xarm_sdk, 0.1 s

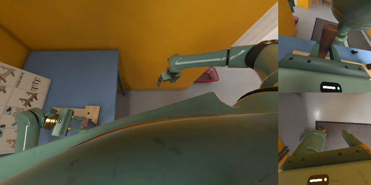R 377 -289 -7, -2 1 -100, 1 -100 -1, 110. L 230 210 109, -33 -85 -42, -94 34 5, 31. Base. Camera 110 4 628, 37 -13 -92, -30 -95 2
right.set_servo_cartesian([377.3, -288.8, -7.3, -179.6, 0.9, 0.6])
right.set_gripper_position(850)
left.set_servo_cartesian([230.3, 210.1, 109.2, 172.6, -65.3, -103.1])
left.set_gripper_position(240)
base.move(0.0, 0.0, 0.0)

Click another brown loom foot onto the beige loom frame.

right.set_servo_cartesian([377.3, -288.9, -7.3, -179.6, 0.9, 0.5])
left.set_servo_cartesian([229.6, 219.6, 107.8, 176.6, -70.1, -106.7])
left.set_gripper_position(164)
